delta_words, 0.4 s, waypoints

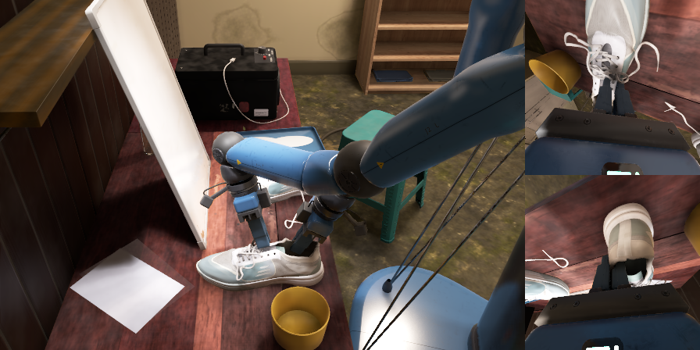R 89 767 758, -42 91 4, -13 -1 -99, 8. L 8 743 749, 32 89 -32, 6 32 94, 11. Base. Camera 825, 1 60 80, 100 -1 0

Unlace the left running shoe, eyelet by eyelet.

R down 4 away 1 tipaway 0 close 8 L right 2 tipaway 0 close 1 B500500500
